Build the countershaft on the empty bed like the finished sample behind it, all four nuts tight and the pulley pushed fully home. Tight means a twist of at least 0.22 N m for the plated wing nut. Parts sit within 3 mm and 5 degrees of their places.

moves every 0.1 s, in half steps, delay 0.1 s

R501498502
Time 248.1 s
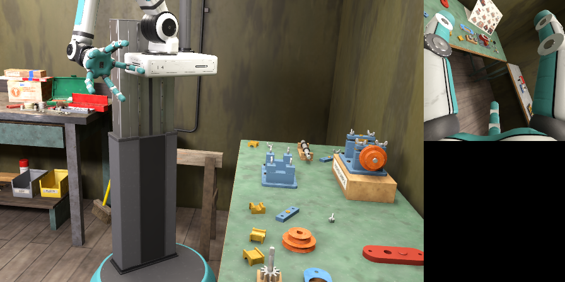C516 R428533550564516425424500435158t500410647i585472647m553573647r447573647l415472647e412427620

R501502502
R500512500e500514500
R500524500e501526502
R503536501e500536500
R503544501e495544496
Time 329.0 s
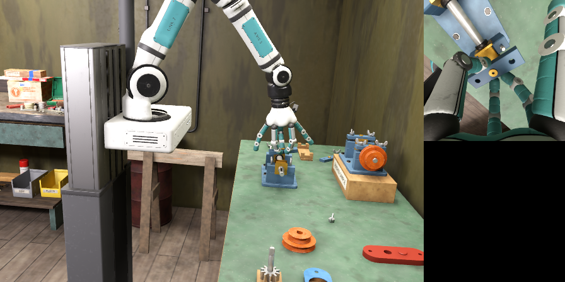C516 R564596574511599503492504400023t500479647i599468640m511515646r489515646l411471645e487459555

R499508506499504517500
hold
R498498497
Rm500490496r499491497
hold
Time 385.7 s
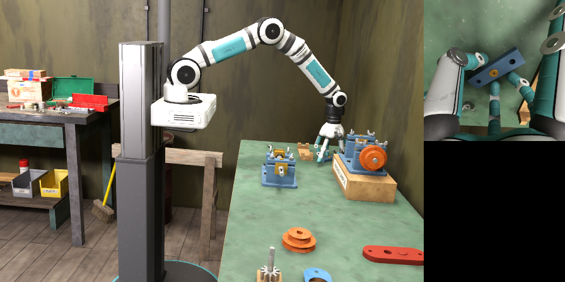C516 R630626653500600500443500582040t500472647i607465634m517523647r484523647l388464630e552499636

Rt500506500m497495500r503495500
Rt500506500m497495500r503495500
Rt500504500m496495500r503495500
Rt500503498m498498498r502497498
Rt500508495i498501502m496495496r504494496l502500501
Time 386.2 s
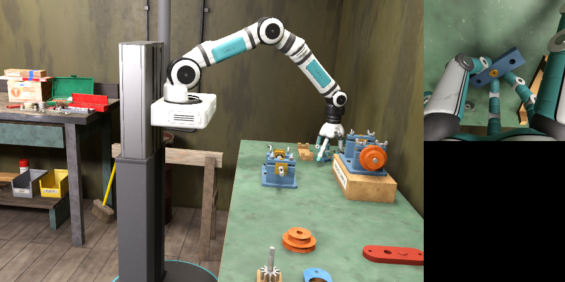C516 R630626653500600500443500582027t500479648i613463629m513518648r487518648l388464630e552499636

Rt500513493i495502505m495492494r506491494l505501504
Rt500513493i493502506m495491495r506491494l507502506
Ri493502506r505490495l506502505
Ri494502505m496491496l504501503
Ri494502505m497491496l503501502
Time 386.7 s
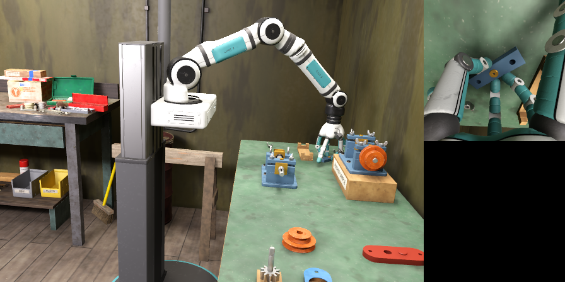C516 R630626653500600500443500582024t500480647i607465635m511517646r489517646l397466637e552499636

hold
hold
R498492497
R498486497501500497500i499501501m497490496r503490495l498499498
R495470496502502492500
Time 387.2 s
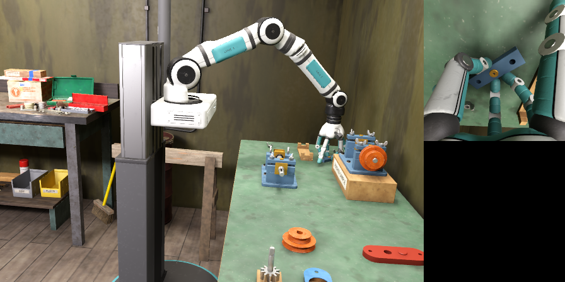C516 R630626653500600500443500582024t500480647i601467639m511517646r489517646l403468642e552499636

R490452495503502483500
R480434487507506471500
R467424479510510460500i499500500m498490495r502490495
R450422468510514457500
R435422459510518460500
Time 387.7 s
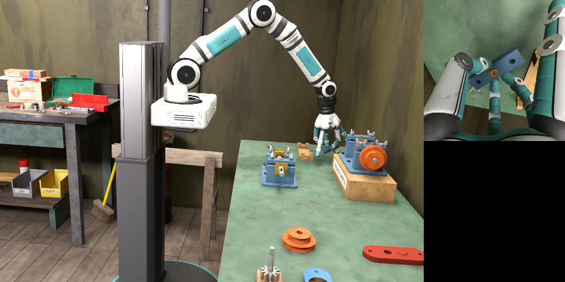C516 R627613650522597505448508585024t500480647i600468640m511516646r489517646l405469643e540481633

R426422448510522465500i496501502r501490496
R417424442511524473500i494502503
R409430438512526482500
R404442434511530491500i495501503m499491496
R402458430509530499500i495501502
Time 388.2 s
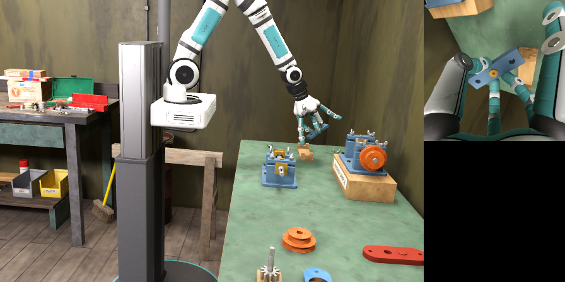C516 R607591636551586506470511595023t500479647i594470643m511516646r489516646l405469643e511459625

R402478428508530509500
R404498426506532520500
R408520429505532533500
R417536435505528544500t500513493m499490496r500489496
R436544449505524552500
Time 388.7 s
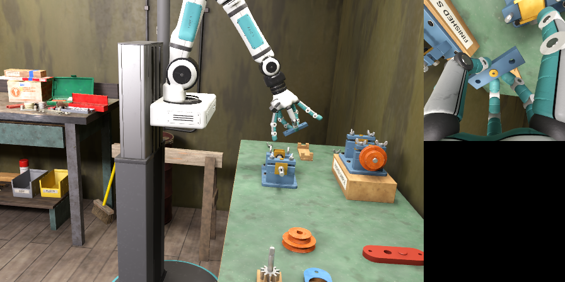C516 R580588618542591498499503600024t500479647i589471645m512516646r489516646l405469643e490452620

R457542464503516553500
R477530476503510546500
R491516489504504531500
hold
R496498498499500503500
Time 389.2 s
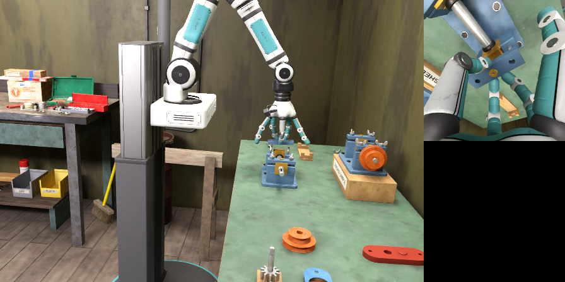C516 R568598609502600499512501599024t500479647i589471645m511516646r488516646l405469643e503456617

hold
hold
Rt500514493m500490496
hold
R499500498
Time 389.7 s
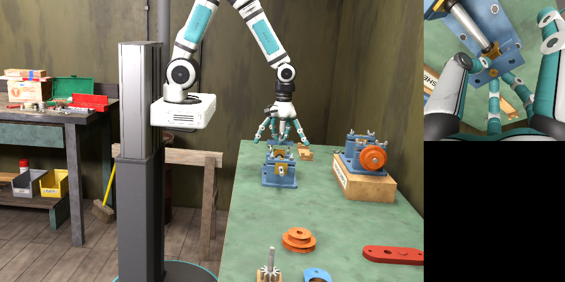C516 R568598609501600499512501599024t500479647i589471645m511516646r488516646l405469643e504456617

hold
hold
hold
R498500501498500501500m501490497r500490496
R498504504
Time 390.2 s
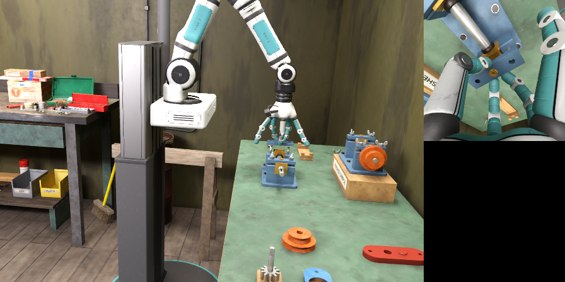C516 R568598609501600499512501599024t500479647i589471645m512516646r488516646l405469643e504456617

R497512502
R497520499
R497522499498500501500
R497520499
R499514498
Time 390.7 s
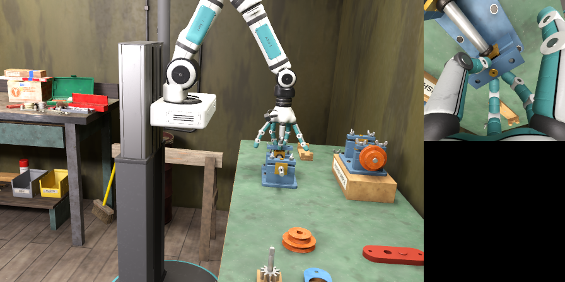C516 R568603610500600497512503599024t500479647i589471645m512516646r488516646l405469643e508458617

R497506499m501490496r499490496
hold
hold
R498500497
R497500495
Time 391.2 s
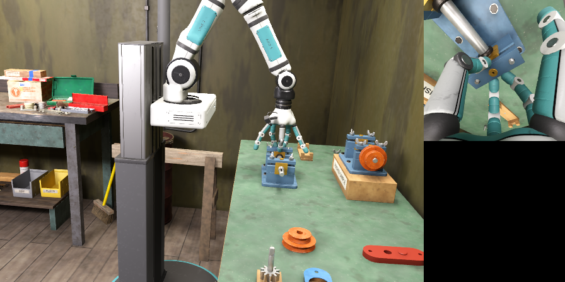C516 R568605610500600497512503599023t500479647i589471645m512515646r488515646l405469643e510459617

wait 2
Rt500515492m502491497r498490497
R498500501
R499500503
R499500503
hold
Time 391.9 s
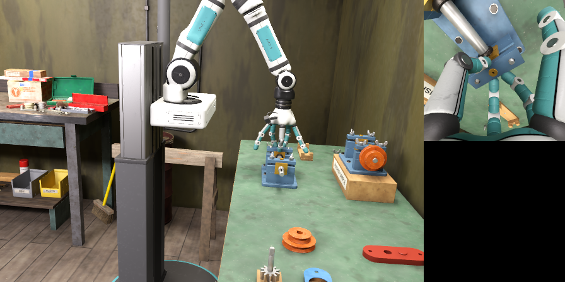C516 R568605610500600497512503599023t500478647i589471645m512515646r488515646l405469643e510459617

R497500499
hold
R498500497
hold
hold
R499498498
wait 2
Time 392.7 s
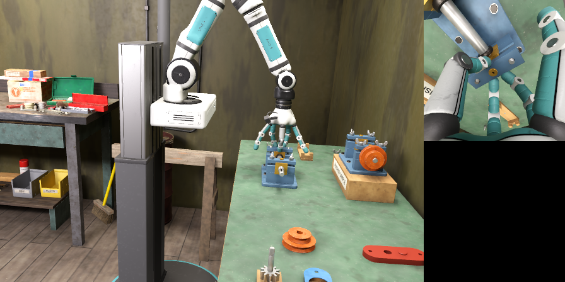C516 R568605610500600497512503599023t500478647i589471645m512515646r488515646l405469643e510459617

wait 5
Rm501493498r499493498
Rt500508497m501496499r499496499l498499499
R496502498t500499500m500499500r500499500l499500500
Rm501500500r499500500
Rt500500499m501501500r499501500
Rt500500499
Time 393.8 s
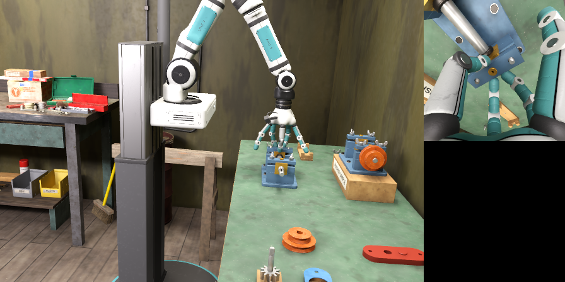C516 R568605610500600497512503599025t500476648i589471645m512515646r488515646l405469643e510458617

Ri503499499m502503500r498503500l497499498
Rt500496499i507498497m504506500r495506500l494498496
Ri514495492m505508501r495508501l488496491
Rt500498500i515495491m505508502r495508502l490497493
Ri513496491l487496490
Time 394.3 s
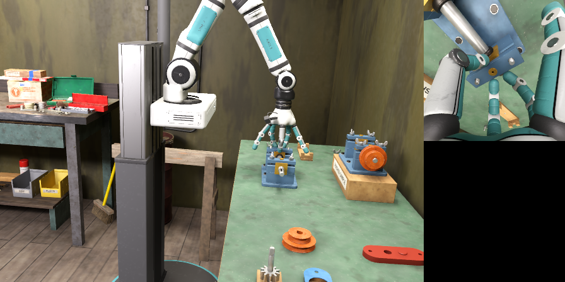C516 R568605610500600497512503599033t500473647i596469642m514519645r485519645l403468642e510459617

Rt500501500i510497492m500501501r500501501
Ri507498494m499498500r501498500l494498495
R499496498l496499496
R499490498t500501500l495499496
R499476498501498497500t500504500i501500499m497497500r503497500
